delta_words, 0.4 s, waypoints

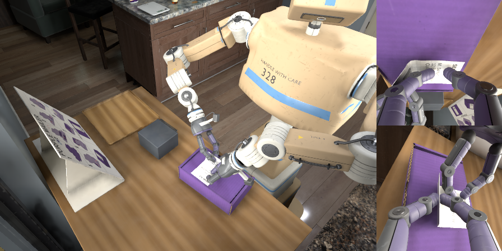R 95 733 571, 39 55 -73, -64 -41 -65, 0, tips 0 -7 145, 0 6 146. L 83 747 513, -43 86 28, -57 -2 -82, 11, tips 0 14 145, 0 -14 146. Base. Camera 830, 0 71 71, 100 -1 0

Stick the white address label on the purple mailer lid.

R tipaway 0 open 9t500491500i500508500 L right 2 down 8 tipnear 6 tipleft 5 close 10t500496499i500507498 B500500500
